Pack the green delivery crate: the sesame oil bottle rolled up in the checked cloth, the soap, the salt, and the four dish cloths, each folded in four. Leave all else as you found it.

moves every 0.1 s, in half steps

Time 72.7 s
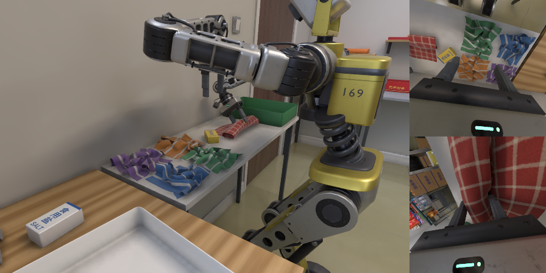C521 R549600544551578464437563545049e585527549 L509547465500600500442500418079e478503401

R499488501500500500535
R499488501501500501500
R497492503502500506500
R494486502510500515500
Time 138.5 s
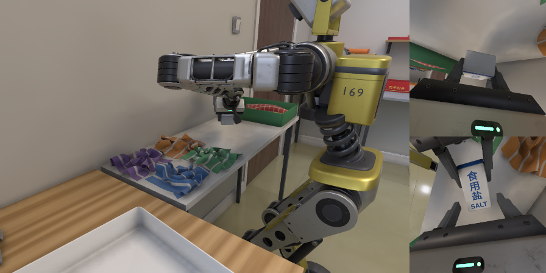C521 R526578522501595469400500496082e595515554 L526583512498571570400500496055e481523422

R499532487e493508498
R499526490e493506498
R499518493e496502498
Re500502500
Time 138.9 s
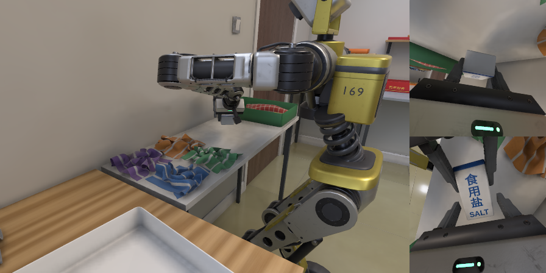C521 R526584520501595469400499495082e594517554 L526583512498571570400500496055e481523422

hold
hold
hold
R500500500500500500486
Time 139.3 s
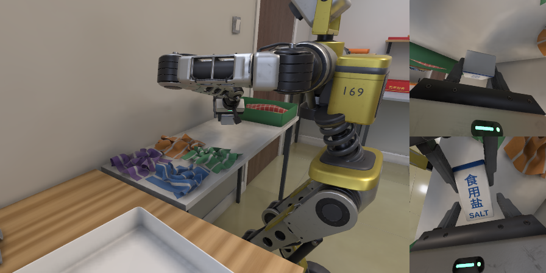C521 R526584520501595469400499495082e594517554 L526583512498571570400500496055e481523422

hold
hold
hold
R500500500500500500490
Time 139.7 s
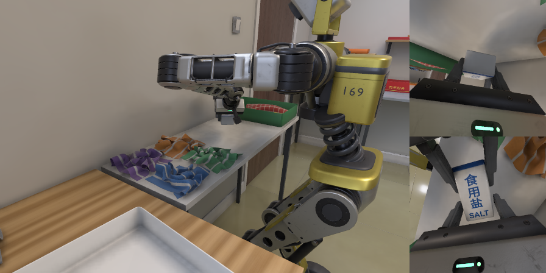C521 R526584520501595469400499495068e594517554 L526583512498571570400500496055e481523422

hold
R500500500500500500460
R501500499500500500460
R501500499500500500490
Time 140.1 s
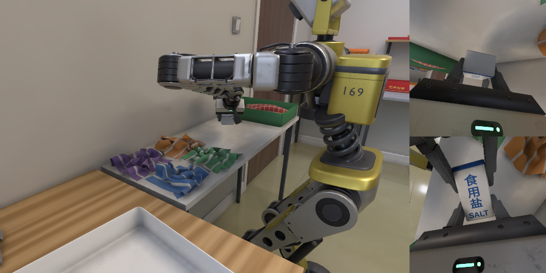C521 R526584520501595469400499495054e594517554 L527583512498571570400500496055e481523422

R500500500500500500490
R500500500500500500490
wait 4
L500500500500500500510
L500500500500500500505
hold
hold
hold
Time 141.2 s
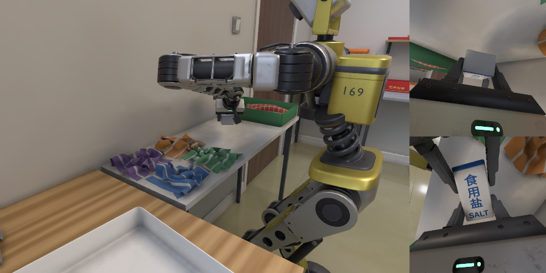C521 R526584520501595469400499496055e594517554 L526583512498571570400500497060e481523422

hold
L500500500500500500512
hold
hold
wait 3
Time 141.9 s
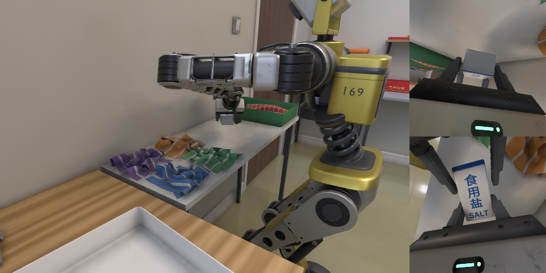C521 R526584520501595469400499496055e594517554 L526583512498571570400500497072e481523422

R500498503 L502494493
R497496505 L502488485
R497494511 L504480478
R496494514 L504476472
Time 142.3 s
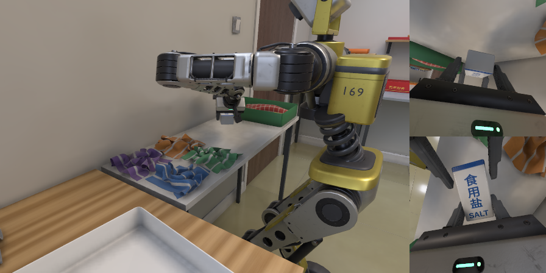C521 R526584521501595469400499495055e594517554 L527581509498571570400500497072e480522420

R498494515499502499500 L503474470501498501500
R499494514 L503474473
R503492513 L498478477
R508492515 L494480478499500499497
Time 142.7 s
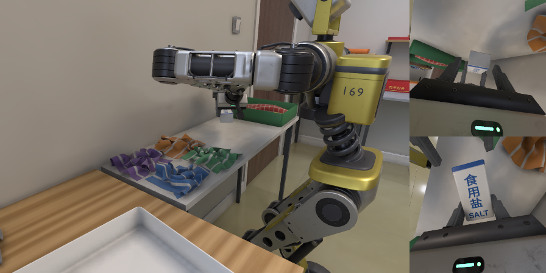C521 R525583524501595469400500496055e595517554 L527576503497571571400500496072e479519416

R510492515500498500500 L488482481497496500500
R513492515500496500500 L488484484496492498500
R516492518499496499500 L487484482493488498500
R520490520499494499500 L487484482490484498496
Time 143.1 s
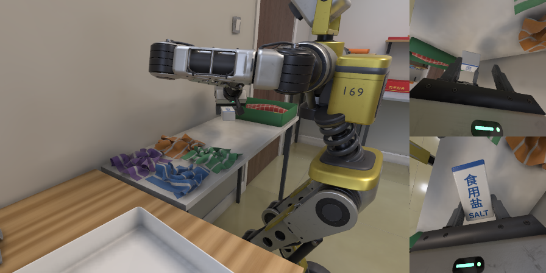C521 R528582527502595469400500494055e597516555 L525572500495572569400501492069e478515412

R523490523500492500500 L487486482489480497500
R526490523500490500500 L487486482486478496500
R527490524500490500500 L486488481485476495500
R528488526500490500500 L486488481485472495495
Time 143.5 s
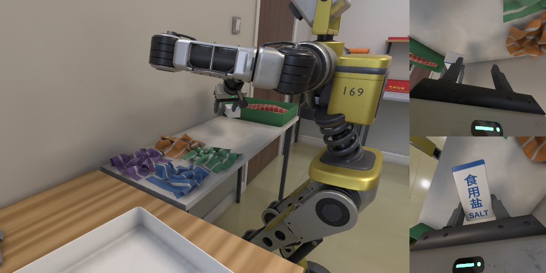C521 R533580532504595469401500487055e602516556 L522569495486579559403502475065e479510413

R530488527499488499500 L486488481483468493500
R530490527499488499500 L486488481481468493500
R531490529500488500500 L487490479482468492500
R532490530500486500500 L487492477482466492496
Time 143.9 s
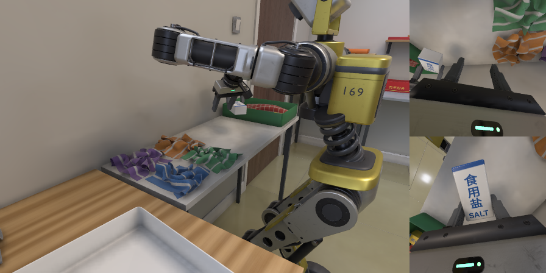C521 R540578538507595470402500479055e608516557 L519566491478587544412502452060e480506416

R532490530500486500500 L487492477482466492500
R531492529500486500500 L487492479484466491500
R532492527500486500500e523492501 L487492479485466489500
R532492527500486500500e520490501 L489494478486468491496
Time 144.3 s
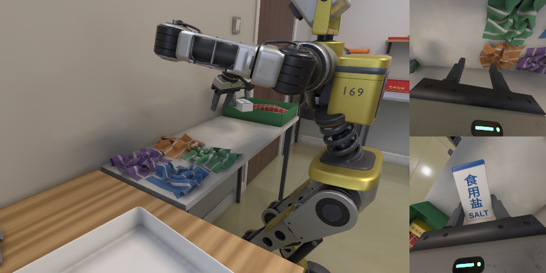C521 R546576544510595470405500470055e613515557 L516565487476592529425501434056e481504418

R531494526500488500500 L489496478489470491500
R530496524500488500500 L490498480491470490500
R528496523500488500500 L490500480492472491500
R527496524499490499500 L490500480495474491496
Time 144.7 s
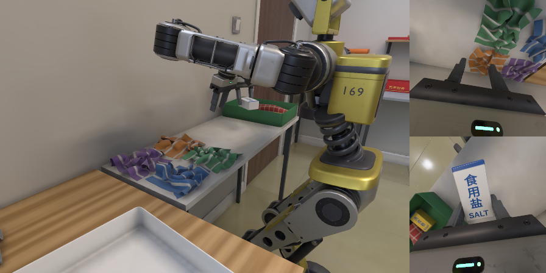C521 R553575550512595472408500460054e618514557 L514564482478596515444500417052e481504417

R526498523499490499500 L489500478498474491500
R527500521500490500500 L489502478498474491500
R527500521500490500500 L493502477498474491500e496498480
R527498521500490500500 L494502476499474490500e496498477
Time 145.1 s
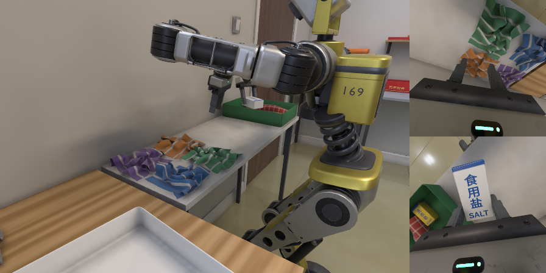C521 R558575554514595473411500454054e622515557 L512564478481598510459501409048e480504413

R524498521500490500500 L494500476499472490500
R524498521500490500500 L494502476499472490496
R527500521499490499500 L496504474498472491500
R527500521499490499500 L497504473499472493497
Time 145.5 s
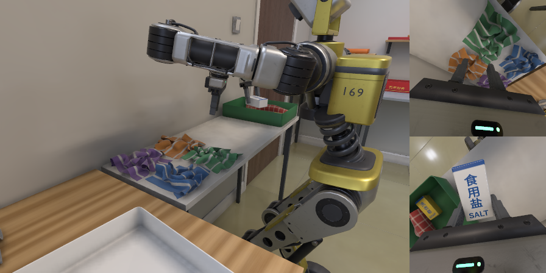C521 R565575559517595474416500446054e625515557 L510565472487599505481503402044e478505408

R526500520501490499500 L497502473500470492500
R526500520501490499500 L496502471500470492500
R526500520500490500500 L497504470500470492500
R526500520500490500500 L499504472500470492497
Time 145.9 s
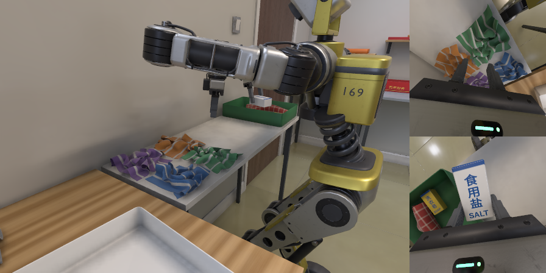C521 R570576564519595475420500440054e629516557 L510566466492600503504503400043e477507402

R526500517500490500500 L499504472500470492500
R526500517500490500500 L497504470500470492500
R526502520500490500500 L499506469500470492500
R524502518499490499500 L500506470499472493500
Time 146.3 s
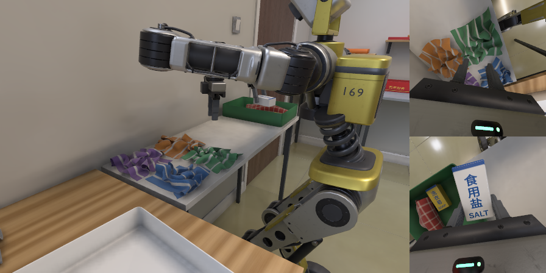C521 R575576567520595477424500435054e632516556 L509566460497600503523503403040e477508394

R526502517499490499500 L500506470499472493500
R526502517500490500500 L499506469500470492496
R525500516500490500500e513494497 L497506470502470493500
R525500516500490500500 L499508472502472493495
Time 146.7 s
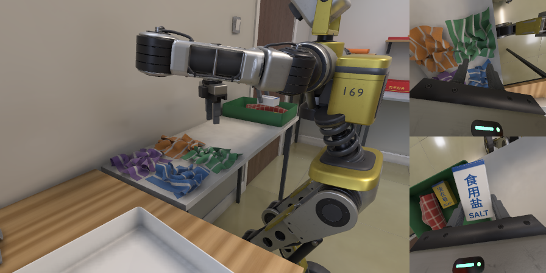C521 R581577571522595478430500429054e635516555 L509568453503600503546502411040e477510386

R525502516500490500500 L499508472502474493500
R523506514500490500500 L499510469502474493500
R523514514501490499500 L499516469503474492500
R525526513501490499500 L499524469503472492496e513510451
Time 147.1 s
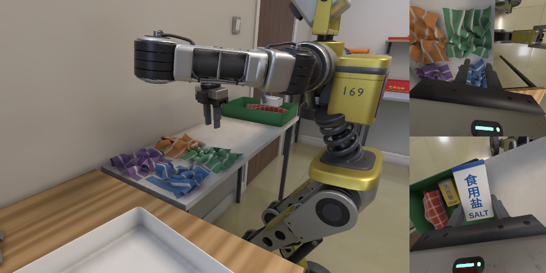C521 R586578574523595480435500424054e638517555 L509570447507600506561500421035e478513376

R525540510499490499500 L497532470505472493500
R524550508499490499500 L497538470507474493500
R518546508500492500500 L499536474506478495500
R514532506500494500500 L500526482504484496500
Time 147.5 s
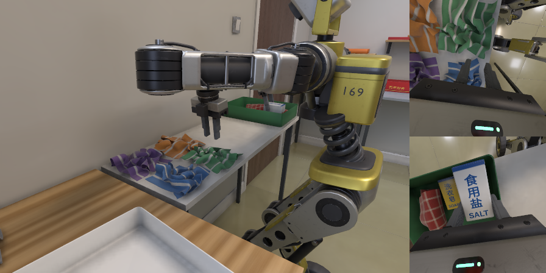C521 R591588577526595482441500419054e639519554 L509578440511599512577499436031e482517365

R508516503 L499512490503492500500
hold
L500500500500500500500
hold
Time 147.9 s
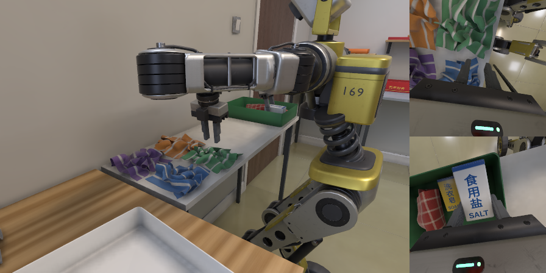C521 R592591577526595482442500418054e640520554 L508579439511598514579500439031e483517362

R500500500
R500506500
R500514500
R497522500
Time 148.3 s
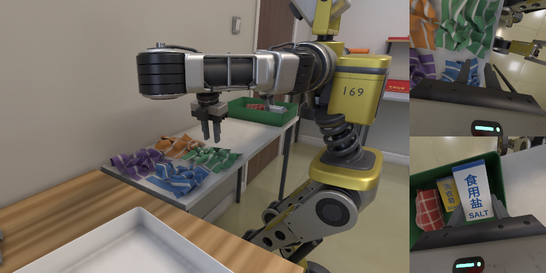C521 R592592577526595482442500418054e639520554 L509579439511598514579500439031e483517363

R497530500501500501500
R500534500
R501532499
R500524500
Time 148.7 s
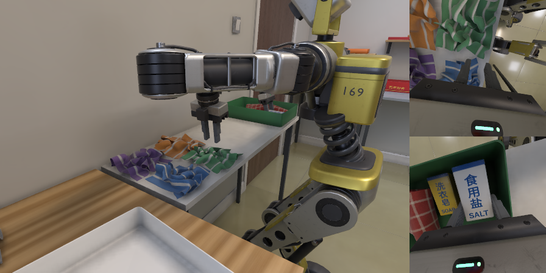C521 R592599577525595483442500418054e638522555 L509579439511598514579500439031e483517363

R499518501
R500508500
hold
hold
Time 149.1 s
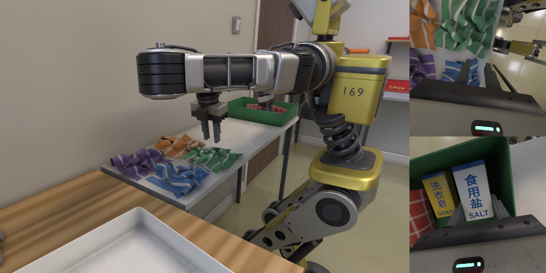C521 R592602577525595483442500418054e637522555 L509579439511598514579500439031e483517363

hold
R500500500
R500502500
R499504499
R499504499
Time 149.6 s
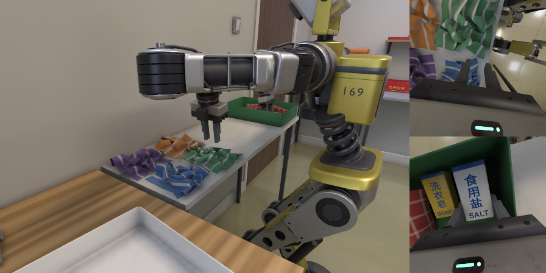C521 R592603577525595483442500418054e637523555 L509579439511598514579500439031e483517363

R500502500
R501502501
R500504500
R500504500
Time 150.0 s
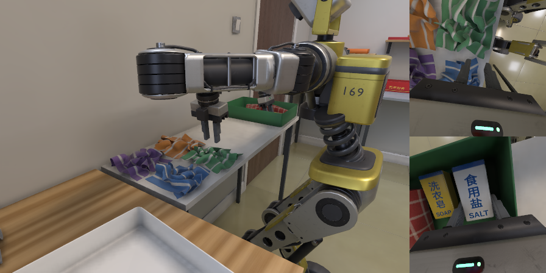C521 R592603577525595482442500418054e637523555 L509579439511598514579500439031e483517363

R500498500
hold
hold
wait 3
R500500500500500500510
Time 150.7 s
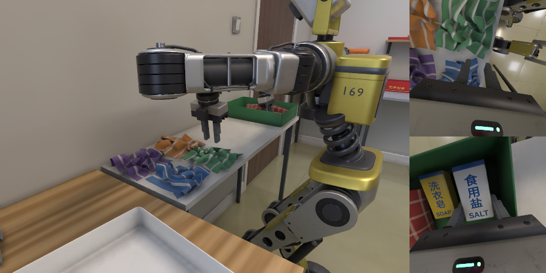C521 R592603577525595483442500418056e637523555 L509579439511598514579500439031e483517363

R500500500500500500503
R500500500500500500497
hold
hold
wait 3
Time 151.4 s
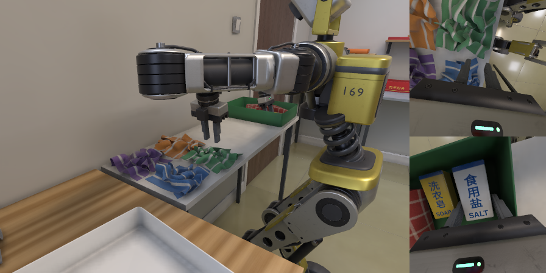C521 R592603577525595483442500418061e637523555 L509579439511598514579500439031e483517363

R500494500
R499486501
R497476503
R496468504
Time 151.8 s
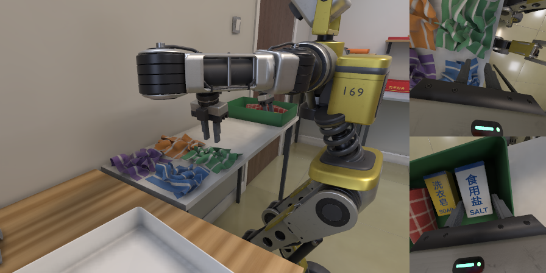C521 R592600577525595483442500418061e637522555 L509579439511598514579500439031e483517363

R494462502
R493460504
R493456504500502500500
R491454502501506501500
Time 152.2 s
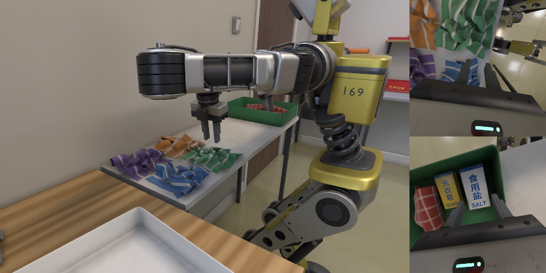C521 R590591578524595483441500419061e638520555 L508579439511598514579500439031e483517363

R486448496504512504500
R483446493507520507500
R478442490511526512500
R477440489512530513500
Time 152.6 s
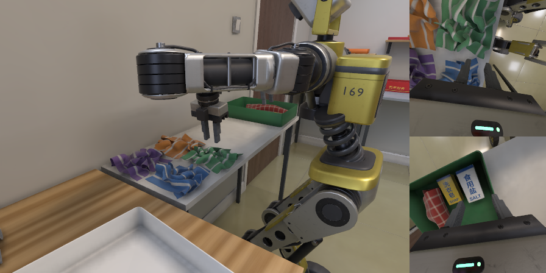C521 R586579577515598486429501429061e642518553 L509579439511598514579500439031e483517363

R479448489509528510500
R484462491507522507500
R490480495504512504500
hold
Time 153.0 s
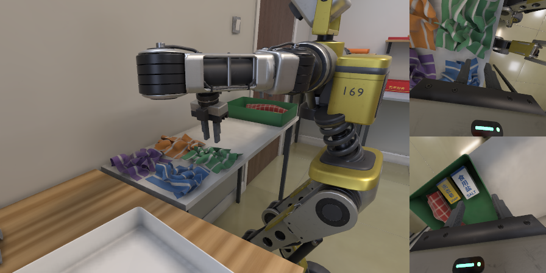C521 R583572575509599489420500439061e645517552 L509579439511598514579500439031e483517363

hold
hold
R495500488500508500500
R489500472500516500496
R483500456500526500500 L500502497501502499500
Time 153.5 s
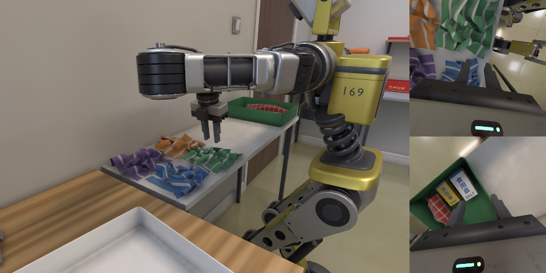C521 R582572573508599488417500444057e645517552 L509579439511598514579500439031e483517363

R479502444499534499496 L500502497503504497500
R477502438499538499500 L500504497
R475502436499536499497 L499504499501502499500
R474502438500536500500 L499504499501502499500
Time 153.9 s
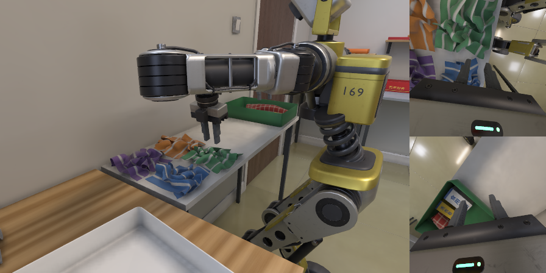C521 R577572560506599486406501467050e645517552 L508580439513598515578500437031e484518361

R473500436499534501497e493494501 L500504497501502499500
R473502436497532500500e490490504 L500504497501504499500
R473502436497532500497 L501504499501504499500
R474504435500532500500 L501506499503502497500
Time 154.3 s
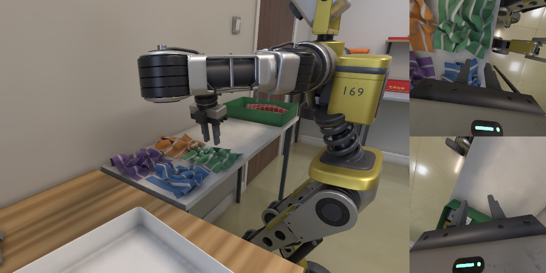C521 R571572546502599485400501491044e642516553 L509581438514598516576500435031e484518360

R474502435500530500497 L501506499503502500500
R473502436497528500500 L500506497501504499500
R470504436497526500497 L501506499501504499500
R471504435499524501500 L501506499501504499500
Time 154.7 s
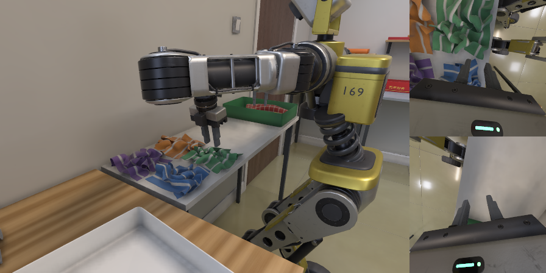C521 R565573532499599484401501512038e637516555 L509582438515597517575500433031e485519359

R470504433499522501497 L501506499
R470504433497520503500e456492507 L501506499501502499500
R470506433499518501500 L501506499501504499500
R471506432499518501500 L503506497
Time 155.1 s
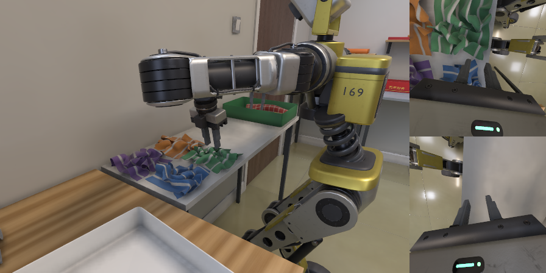C521 R560574520496599484403500525035e627514557 L509583438516597518573500432031e485520358

R470508433497518503500 L503508497500504500500
R469510432497516503500 L504508499500504500500
R469514432497514503497 L503508500501504499500
R467518430496514501500e425498494 L503510500501504499500
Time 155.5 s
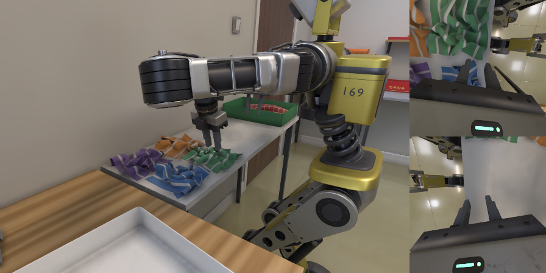C521 R552576503492598483408499538032e613515557 L510585437517597517571500429031e485520358

R467522430496514501500e420502488 L503512500500504500500
R464526430497514503500 L503512500500504500500
R466528429497512503500 L504512499501506499500
R466530429496512501500 L504512499
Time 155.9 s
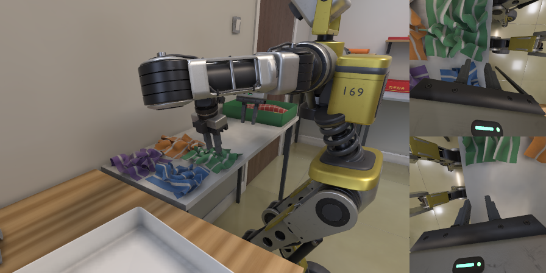C521 R546581490490598482411499546032e595517554 L510587437518597517569500428031e485521358

R466530429494512502497 L503512500500504500500
R465532427496510504500 L504512502500504500500
R464532430497508503500 L506512500500506500500
R471526440497506503500 L504510499
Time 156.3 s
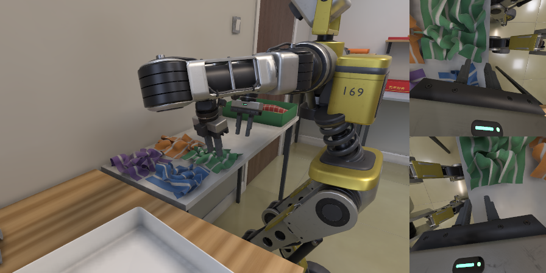C521 R538588475487597480415500553029e579523546 L511590437519597517566500425031e485522359

R480518459497504503500 L503506500500502500500
R490510480 L503504500
R496504493
hold
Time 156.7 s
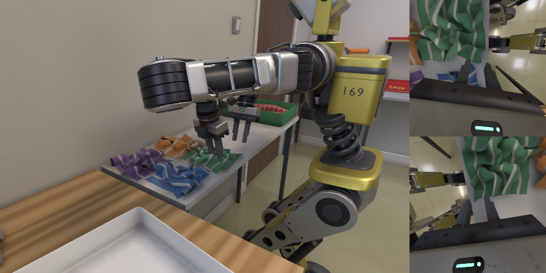C521 R535591467486597479417500555029e574526543 L512591437519597517565500424031e485523360

hold
R500506500e499498499 L501506501
R500514500e499502499 L501514501
R499524499e496510496 L503524503501502499500
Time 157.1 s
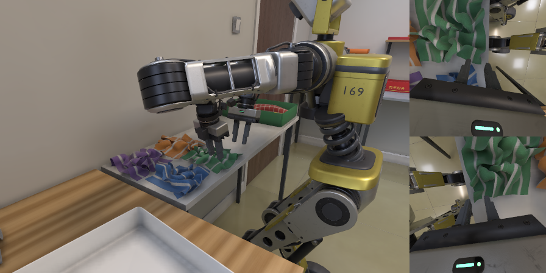C521 R535593467486597479417500555029e573526542 L512593438519597517565500424031e484523360

R499530496 L503530503
R499532496 L503532503
R499534496 L504532502
R497532497 L505532503
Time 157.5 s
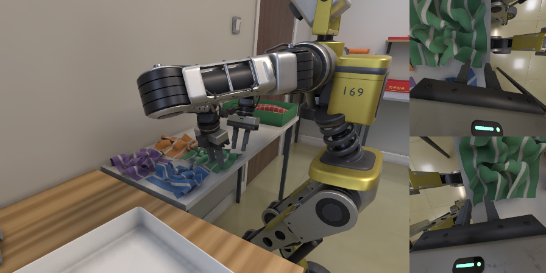C521 R534600466486597479417500555029e572530541 L513600438520596517565500424031e484526362

R499532496 L504532504
R499526496499500501500 L503526503
R499518496 L503518500
R500510500 L500510500
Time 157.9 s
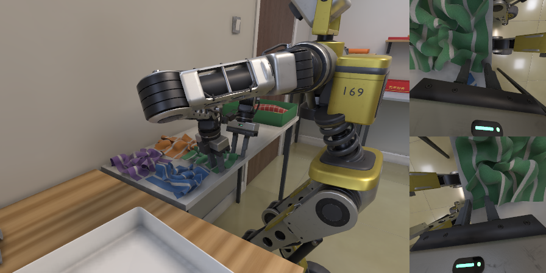C521 R534605465485596478417500555029e572534540 L514605439520596517564500424031e483528364

R500504500 L500504500
hold
hold
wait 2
R500502500 L500502500
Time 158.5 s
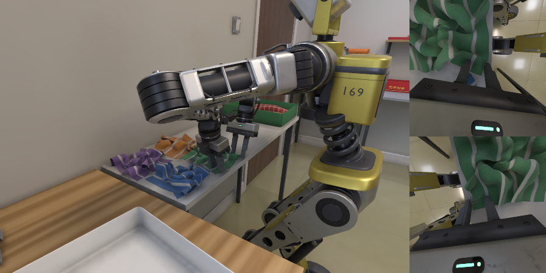C521 R534606465485596478417500555029e572534540 L514605439520596517565500424031e483529364

L500504500
L501506501500500500497
R500502500 L501508501500500500508
R499504499
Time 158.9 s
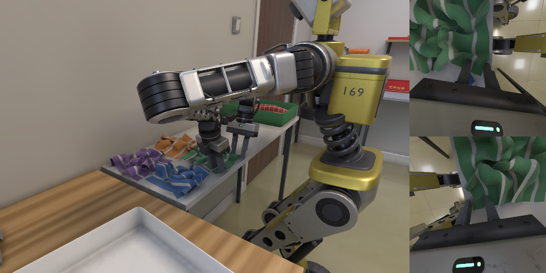C521 R534606465485596478417500555029e572534540 L514606439520597517564500424029e483529364

R499504499500500500493 L500506500499500499494
R499504501 L499506501
R497504503500500500490 L497506503500500500490
R496504504 L496506504
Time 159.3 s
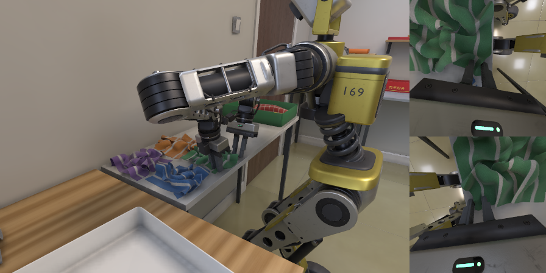C521 R534606465485596478417499555018e572534540 L514606439520597517564500424017e483529365

R493504504501500499496 L496506504500500500497
R493504504 L494506505
R494504505500500500495 L496506504500500500495
R494504505 L496506504
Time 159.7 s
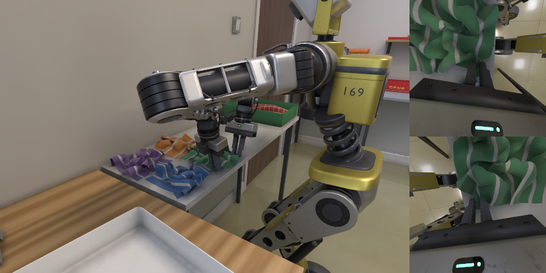C521 R532606466485596478416500555011e572534540 L513606440520596517564500424009e482529365

R494506505500502500494 L496506504500500500497
R494506505500502500494 L494506505
R494504505501500499495 L494506505500500500495
R494506505501500499495 L494506505
